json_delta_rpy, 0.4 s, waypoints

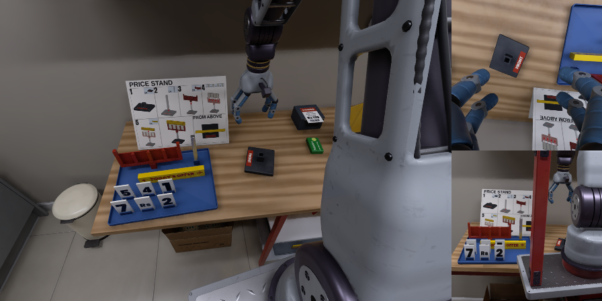R 704 -68 1096, 0 0 -100, 4 100 0, 86, tips 18 -54 147, 18 49 147, -18 49 147, -18 -49 147. Base. Head -17 47. Camera 213 167 1505, 65 -19 -73, -29 -96 0

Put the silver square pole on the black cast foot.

{"arm": {"position": {"x": 48.7, "y": 58.5, "z": -10.0}, "rotation": {"roll": 0.0, "pitch": -0.1, "yaw": 2.2}, "grip": 0.45, "thumb": {"thumb_x": 0.0, "thumb_y": 13.7, "thumb_z": 0.0}, "index": {"index_x": 0.0, "index_y": -17.7, "index_z": 0.0}, "middle": {"middle_x": 0.0, "middle_y": -17.7, "middle_z": 0.0}, "ring": {"ring_x": 0.0, "ring_y": 17.6, "ring_z": 0.0}}, "base": {"forward": -0.1, "left": -0.7, "turn_left": 0.0}}
